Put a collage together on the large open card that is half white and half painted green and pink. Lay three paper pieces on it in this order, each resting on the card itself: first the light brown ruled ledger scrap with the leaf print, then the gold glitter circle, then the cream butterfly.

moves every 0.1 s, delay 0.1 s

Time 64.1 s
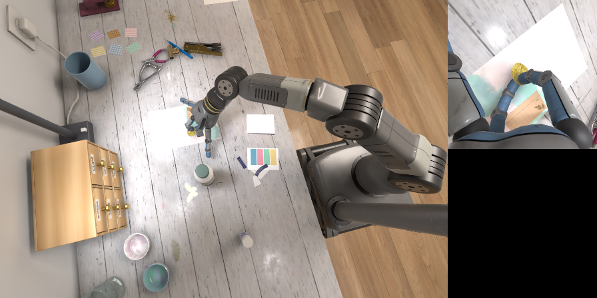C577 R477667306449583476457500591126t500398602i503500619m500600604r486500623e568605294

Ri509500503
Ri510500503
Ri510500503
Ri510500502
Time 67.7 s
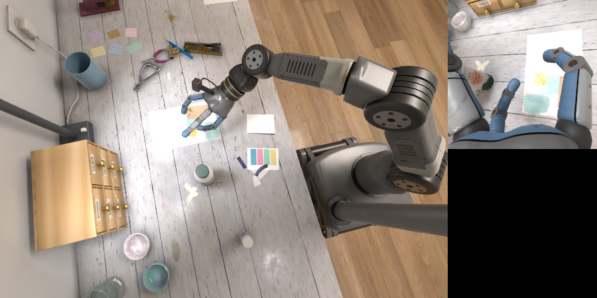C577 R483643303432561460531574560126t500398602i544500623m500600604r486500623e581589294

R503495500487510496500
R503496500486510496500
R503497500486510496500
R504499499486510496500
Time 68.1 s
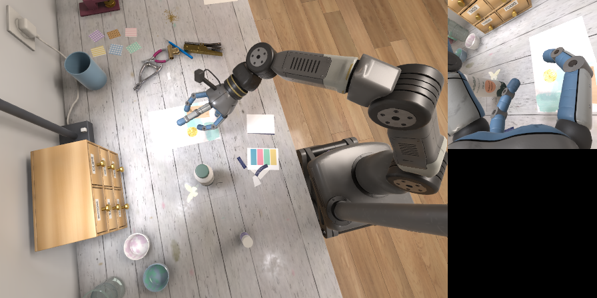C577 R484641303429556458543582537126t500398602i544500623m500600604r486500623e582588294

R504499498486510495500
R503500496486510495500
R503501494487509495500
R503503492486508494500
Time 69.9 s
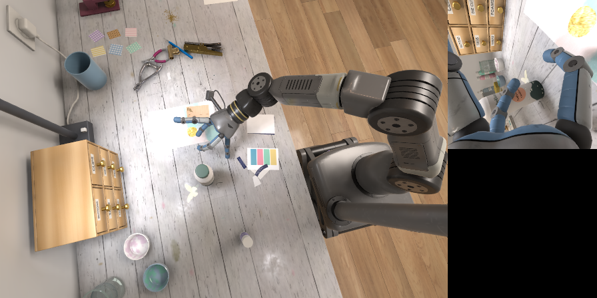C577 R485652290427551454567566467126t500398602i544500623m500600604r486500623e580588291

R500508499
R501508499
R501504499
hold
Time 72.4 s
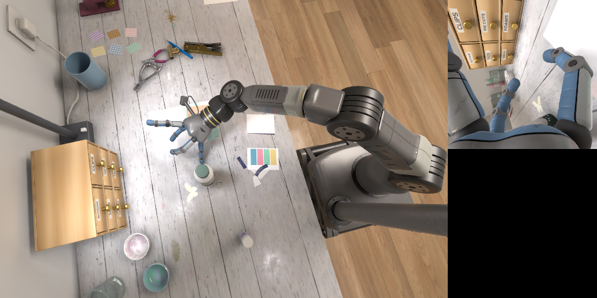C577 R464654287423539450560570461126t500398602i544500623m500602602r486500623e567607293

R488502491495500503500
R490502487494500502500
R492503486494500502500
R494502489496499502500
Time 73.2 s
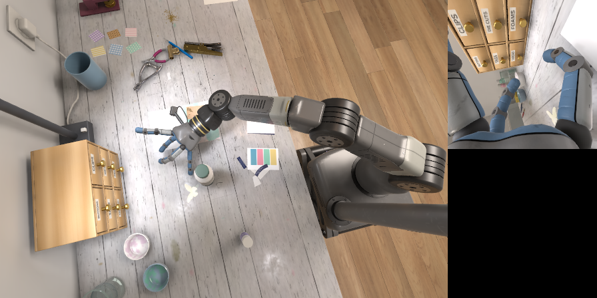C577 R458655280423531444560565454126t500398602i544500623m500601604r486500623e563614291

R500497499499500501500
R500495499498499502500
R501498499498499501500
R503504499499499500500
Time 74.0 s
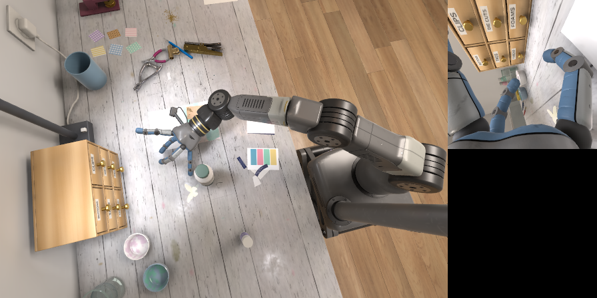C577 R458656280425529441561563452126t500398602i544500623m500600605r486500623e563616292

R498504493496499498500
R497503490496499498500
R498502491497499499500
R499501494
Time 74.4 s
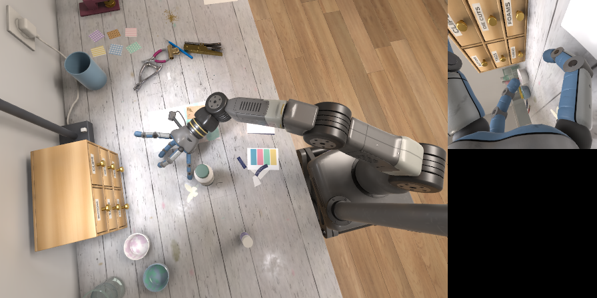C577 R457657277427528438565558450126t500398602i544500623m500600605r486500623e561620291

R499500496
R500500498
hold
hold
R500498500500501500500
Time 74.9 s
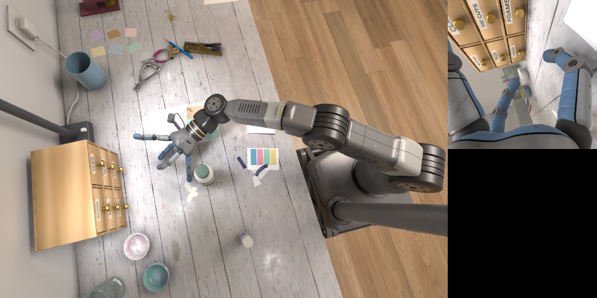C577 R457657276427528438565557450126t500398602i544500623m500600605r486500623e561620291

R499495500500502499500
R496492501501503502500
R494492502503504505500
R495498501503503505500
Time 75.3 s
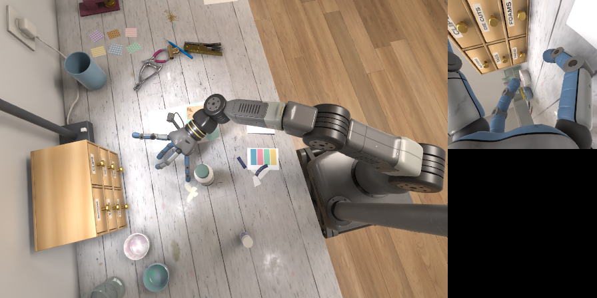C577 R455655277424528441562559448126t500398602i544500623m500600605r486500623e561619290

R498504500501502503500
hold
hold
R501501501
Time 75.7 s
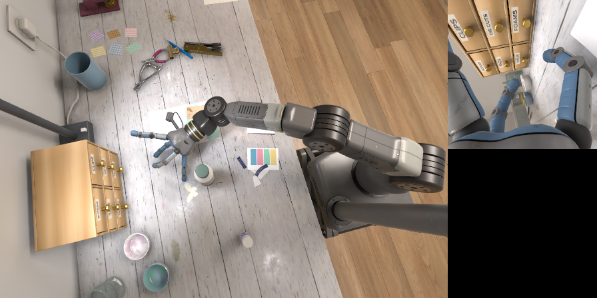C577 R454656277422526443559561447126t500398602i544500623m500600604r486500623e561620290

R502500504502500501500
R504499507504499501500
R505499509505499501500
R506499509504498500500m500501499
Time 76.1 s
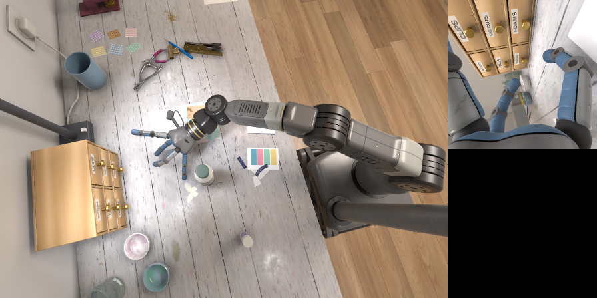C577 R455656279422527443559563449126t500398602i544500623m500599606r486500623e562619291

R508500509504498499500
R509500507503497499500m500501499
R509499504503497499500
R506495502
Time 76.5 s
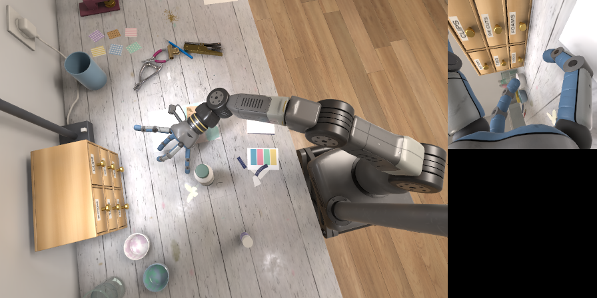C577 R458656282424531442562564454126t500398602i544500623m500598607r486500623e563617293

R502491500500500499500
R498493492497501497500
R496499485495501495500m500501499
R495503481494502494500
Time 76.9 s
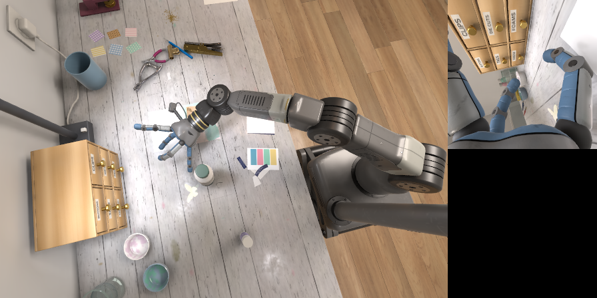C577 R458654280426533442564560452126t500398602i544500623m500599606r486500623e562617292

R495504480494502494500
R497502483495501495500
R498502488497501497500
R500501494
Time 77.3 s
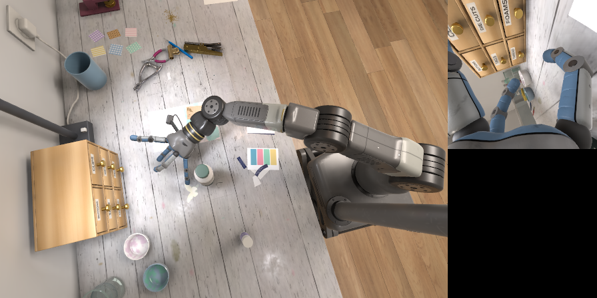C577 R455656273427534441567551447126t500398602i544500623m500600605r486500623e561618289

hold
R501498499
hold
hold
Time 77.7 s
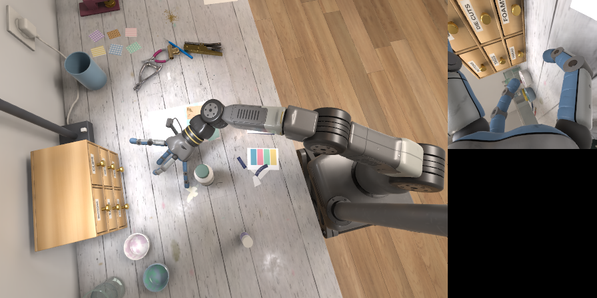C577 R455656272427534441567550446126t500398602i544500623m500600605r486500623e561619288

R502500498501498502500
R502501496502497503500
R502502496502497504500
R502502496502497505500
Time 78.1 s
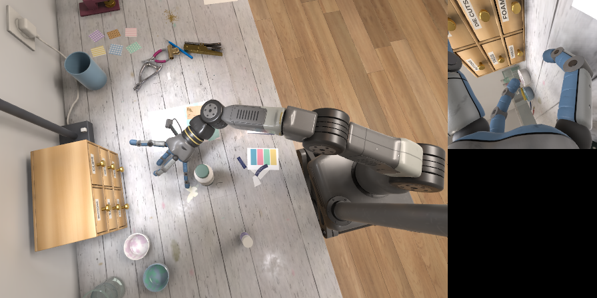C577 R455657271428533439567553449126t500398602i544500623m500600605r486500623e560620288

R502501497
R502499499500499501500
R500499500498500503500
R497499502496502505500
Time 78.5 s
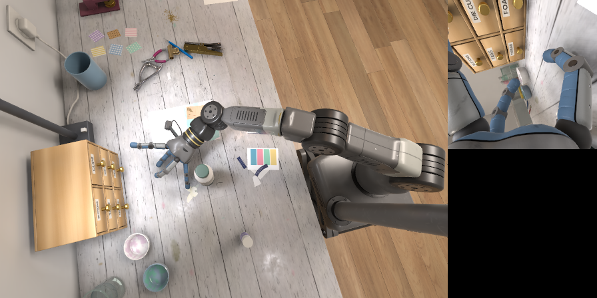C577 R455657270428531438566556451126t500398602i544500623m500600605r486500623e560621288

R493498503495505507500
R489498505495508509500
R486499505497511508500
R485499504499513505500
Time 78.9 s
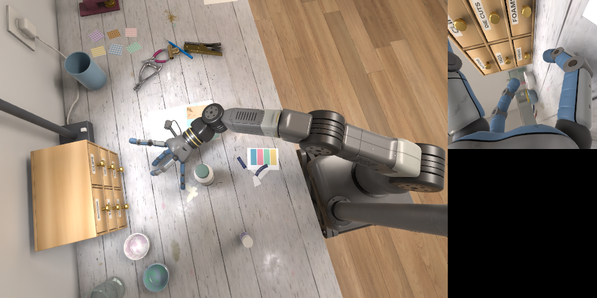C577 R451656272420518442556558441126t500398602i544500623m500601604r486500623e559623288

R486500503500512502500
R489501502500509501500
R495501501500505501500
R499500500
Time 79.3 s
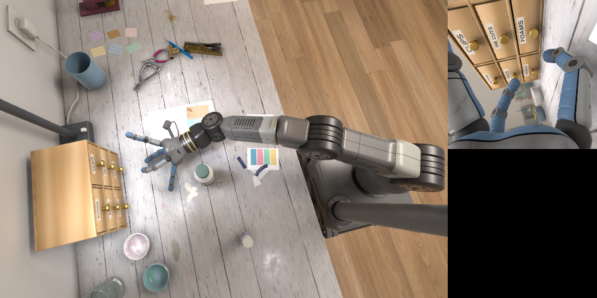C577 R446656273412515454546558432126t500398602i544500623m500601604r486500623e559624285

hold
hold
R500496500
R502493500501499501500
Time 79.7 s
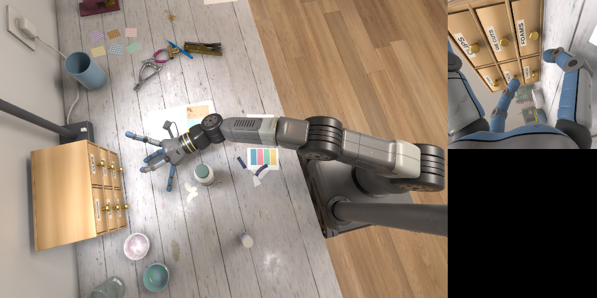C577 R446656274412515455545558432126t500398602i544500623m500600604r486500623e559623285

R510493499501494500500
R517497498500489499500
R519501497499488495500
R518503497499489492500
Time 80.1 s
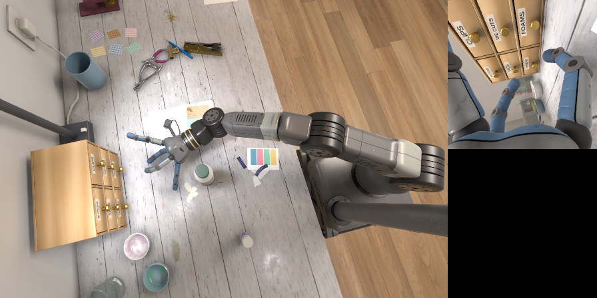C577 R450655273418517445553557438126t500398602i544500623m500600605r486500623e560622287

R515502496503490493500
R510502493507492494500
R505501493509495497500
R502501495508497499500
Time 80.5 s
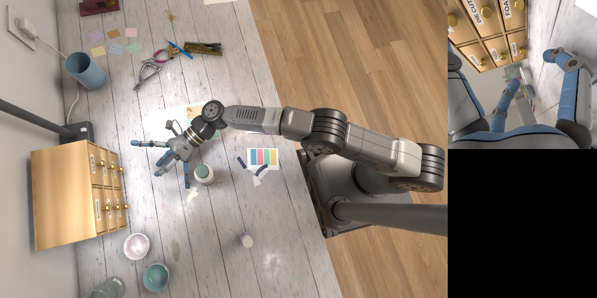C577 R456657270428530437567555450126t500398602i544500623m500600605r486500623e560621288

R501500497
hold
R501501499501500501500
hold
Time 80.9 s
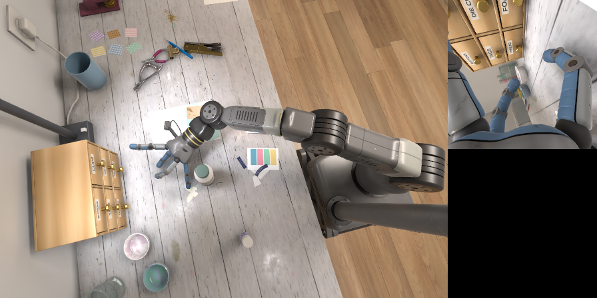C577 R456657270429533437568557453126t500398602i544500623m500599606r486500623e560621288

hold
R499500500498501503500
R497500502496502505500
R494499503495504508500
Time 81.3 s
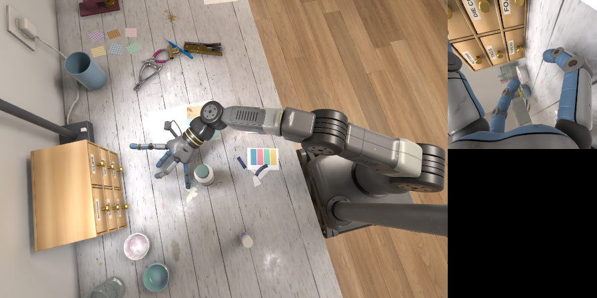C577 R455657270428529437566557451126t500398602i544500623m500600604r486500623e560621288

R492499505494506509500
R490500505495509508500
R488500505498511506500
R487500503500511504500
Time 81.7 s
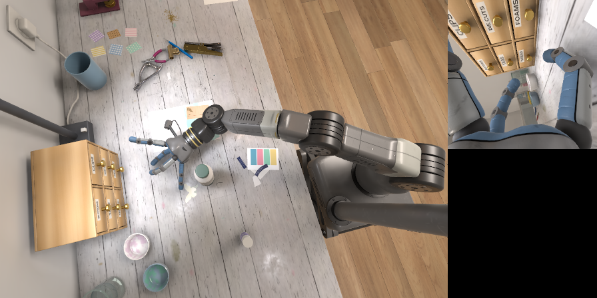C577 R451656272419517444554559439126t500398602i544500623m500601604r486500623e559623288

R488501502500510502500
R490501502500509502500
R492501501500507502500
R496501501
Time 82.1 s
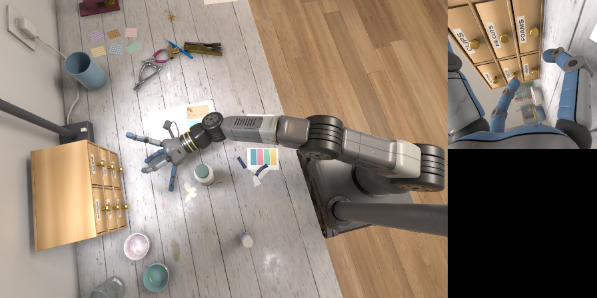C577 R446656273413515453546559433126t500398602i544500623m500601604r486500623e559623286

hold
hold
R500497499501499501500
R502493498501496501500
R509491497501491502500
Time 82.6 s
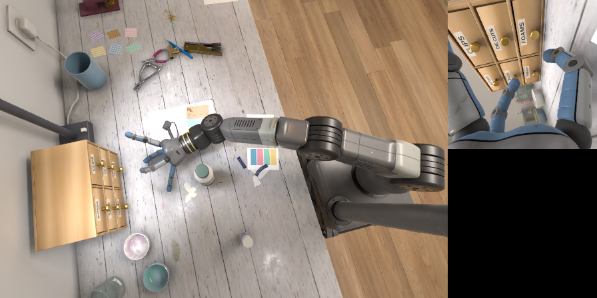C577 R446656273413515453546559433126t500398602i544500623m500600604r486500623e559624285

R518493496500486501500
R522497495500485500500
R522499496500487500500
R517501496500490500500
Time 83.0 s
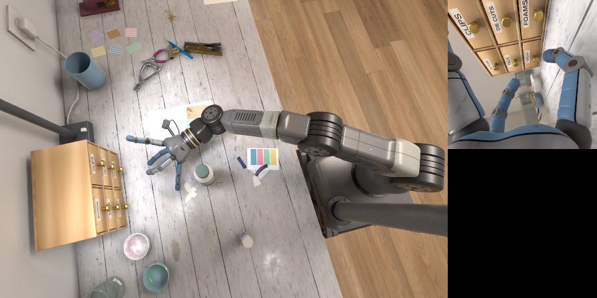C577 R452654271422515439556559442126t500398602i544500623m500600605r486500623e559624288

R512502497500493501500
R506504499
R503504499500499500500
R502502499
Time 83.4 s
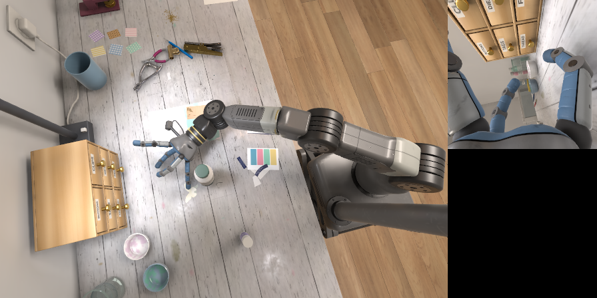C577 R457656270429514431562560449126t500398602i544500623m500600605r486500623e560625290

R501501499
hold
hold
R479500513501517501500
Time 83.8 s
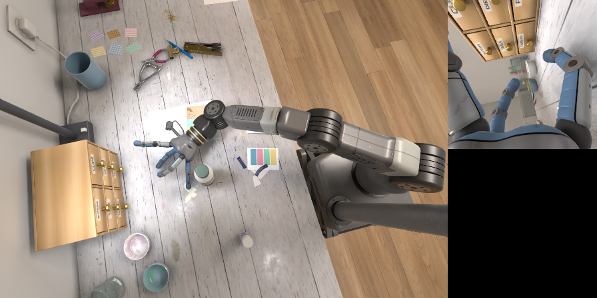C577 R457656270429515431562559449126t500398602i544500623m500599606r486500623e560626290

R461500524501531501500
R473500518501523500500
R491500506
hold
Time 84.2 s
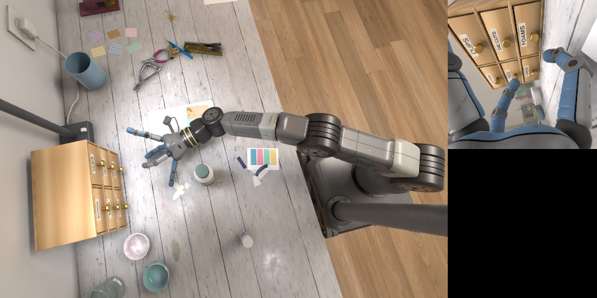C577 R446656277413515454545559433126t500398602i544500623m500600605r486500623e559625287

hold
R500500500
hold
hold
